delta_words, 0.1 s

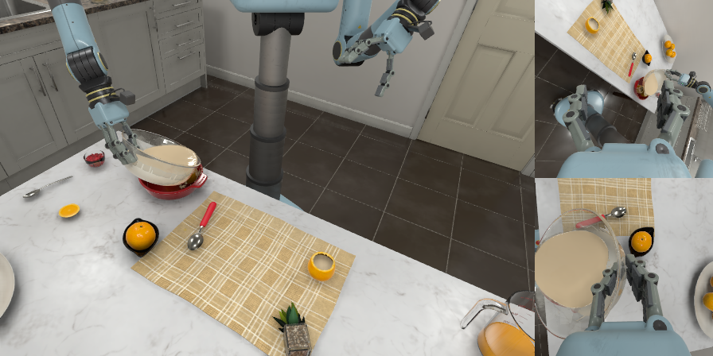R -300 507 637, 39 84 -39, -50 -16 -85, 7. L 243 306 730, -53 71 -47, -79 -61 -2, 104. Camera 1454, 5 65 76, 100 -7 0

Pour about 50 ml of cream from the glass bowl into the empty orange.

R right 2 up 3 away 1 tipaway 2 tipright 1 close 6 L away 1
